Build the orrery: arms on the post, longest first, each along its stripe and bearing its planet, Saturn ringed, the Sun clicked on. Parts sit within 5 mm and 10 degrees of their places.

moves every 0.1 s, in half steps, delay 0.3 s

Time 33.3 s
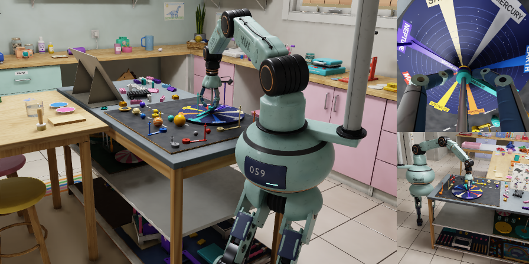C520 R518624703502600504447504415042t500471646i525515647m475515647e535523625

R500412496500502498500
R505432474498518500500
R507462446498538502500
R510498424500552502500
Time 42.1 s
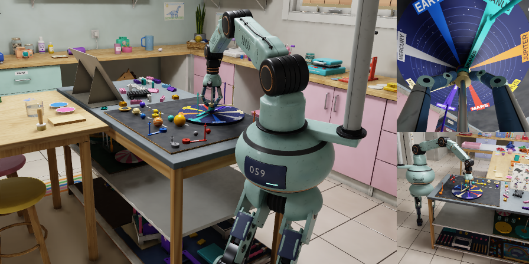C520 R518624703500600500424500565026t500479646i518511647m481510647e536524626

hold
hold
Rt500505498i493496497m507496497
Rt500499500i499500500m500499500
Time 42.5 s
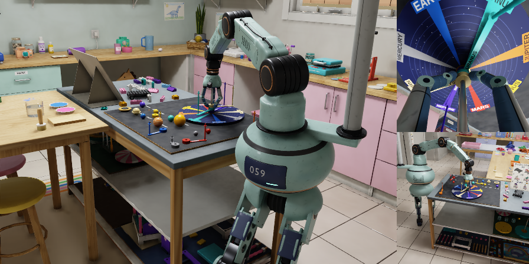C520 R518625703500600500424500565026t500479646i518511646m481511647e536525626

Rt500498500i502501500m498501500
Rt500496500i503502500m497502500
Rt500493500i506503500m494504500
Rt500494500
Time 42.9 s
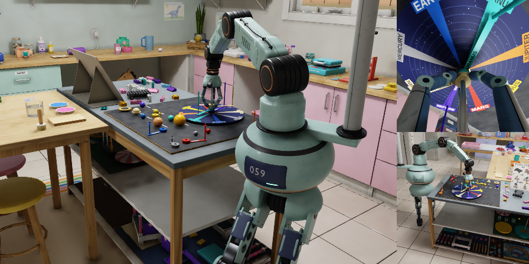C520 R518625703500600500424500565030t500477647i519512647m480511647e536525626

Rm497502500
Rt500499500
hold
hold
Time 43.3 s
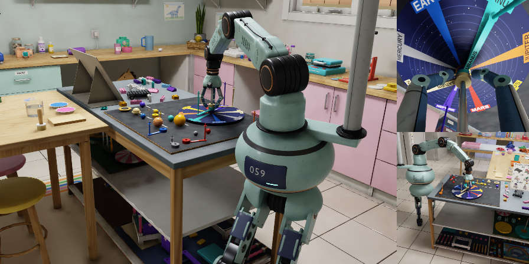C520 R518625703500600500424500565041t500471647i524514647m475514647e536525626

R500484500
R500464500
R500444500
R500432498
R500418500
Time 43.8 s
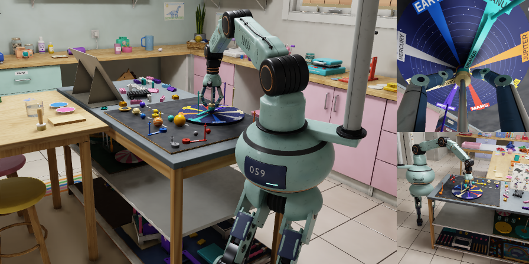C520 R518621703500600500424500565042t500471647i525515647m475514647e536523625

R500408500
R500414500498510500500
R500424500500520500500
R500432502500528500500
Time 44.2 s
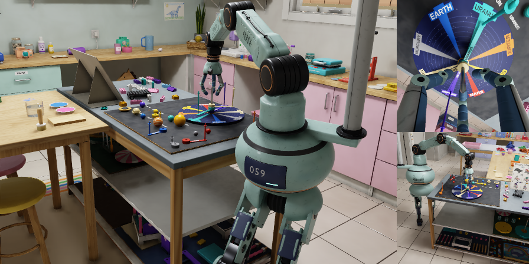C520 R518606702500600501424499565042t500471647i525515647m475514647e537517623

R500434502500532500500
R502434500500530500500
R500436500500526500500
R500446500498520500500
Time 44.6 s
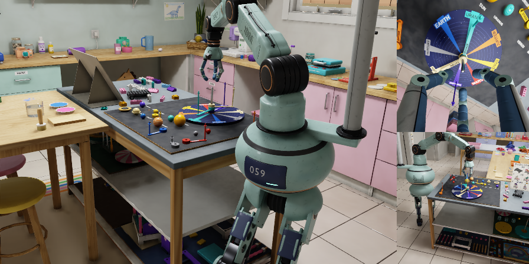C520 R518590702500600500435499576042t500471647i525515647m475514647e538510620

R500458502498512500500
R500474502
R500486500
R500494498
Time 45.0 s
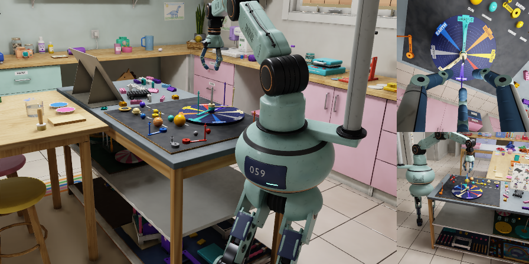C520 R518577702500600500450500587042t500471647i525515647m475514647e539508619

hold
hold
B499500500
B494503505
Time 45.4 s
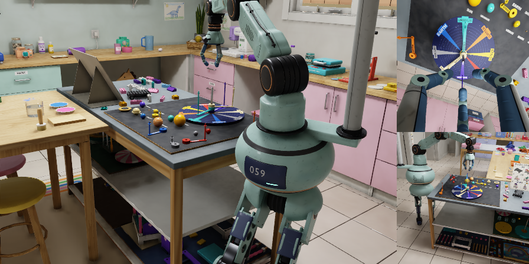C520 R518574702500600500451500587042t500471647i525515647m475514647e540507619

B485509513
B475516523
B465522532
B456526539
B450529544
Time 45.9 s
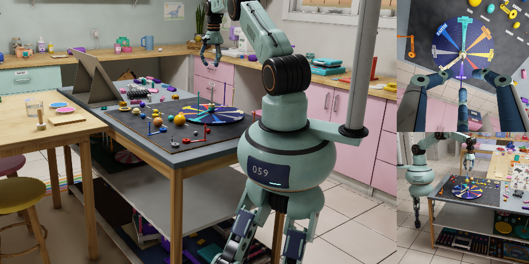C520 R517574703500600500449500586042t500471647i525515647m475514647e541507620

R500502504500500500500 B445531547
B443532549
B445532549
B448530547
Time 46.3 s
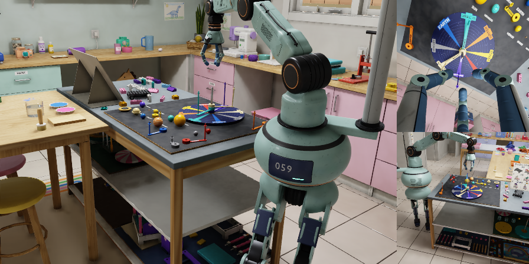C520 R518574706500600500438500579042t500471647i525515647m475514647e551507626

B453527542
B459524536
B467519529
B477513521
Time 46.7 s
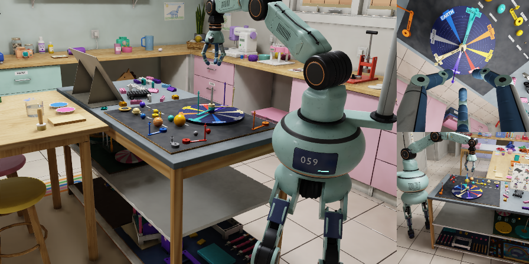C520 R519574711500600500428500569042t500471647i525515647m475514647e563508636

B488507511
hold
hold
hold
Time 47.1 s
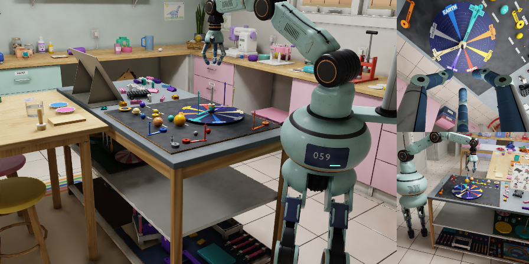C520 R519574714500600500423500563042t500471647i525515647m475514647e569508643

hold
hold
hold
hold
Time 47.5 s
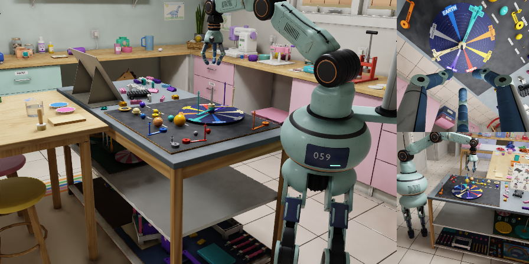C520 R518574713500600500422500563042t500471647i525515647m475514647e569508643

R512500490500504500500
R528504481500508500500
R543512469500512500500
R553524461500516500500
R563536454500518500500
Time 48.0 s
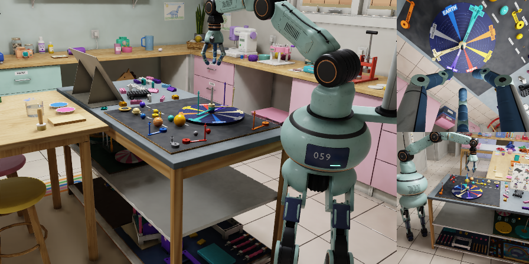C520 R519574713500600500423500564042t500471647i525515647m475515647e570506642

R571544450500520500500
R573550448500522500500
R571552448498522498500
R571552448498520498500
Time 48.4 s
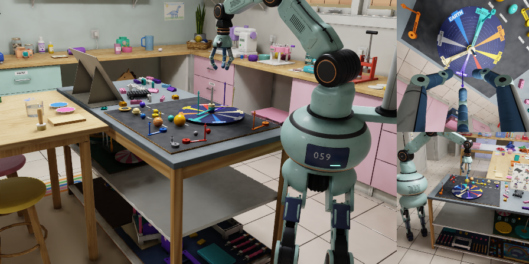C520 R530580705499600500431500572042t500471647i525515647m475515647e576493635

R569554450500520500500
R569556450500520500500
R571558450498520498500
R567558452498520498500
